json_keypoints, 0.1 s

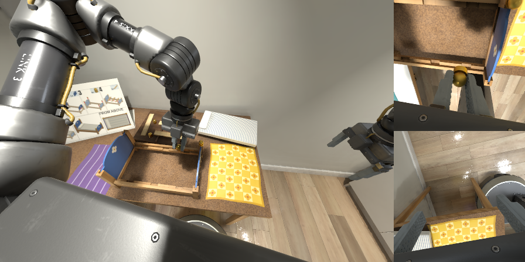R 449 -397 243, 0 0 -100, -98 -18 0, 110. L 362 151 237, -22 10 -97, -4 -100 -9, 20. Base. Camera 124 20 639, 62 16 -77, 26 -97 0
{"right": {"points": [449.7, -396.9, 362.7, 513.4, -385.0, 242.6, 385.5, -408.4, 242.9]}, "left": {"points": [388.2, 139.5, 354.0, 361.0, 131.1, 235.7, 362.5, 170.9, 239.2]}, "base": [0.0, 0.0, 0.000]}

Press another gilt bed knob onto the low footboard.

{"right": {"points": [449.7, -397.0, 362.9, 513.5, -385.1, 242.8, 385.6, -408.4, 242.9]}, "left": {"points": [370.9, 115.6, 353.3, 338.5, 121.3, 237.4, 342.7, 141.1, 239.0]}}
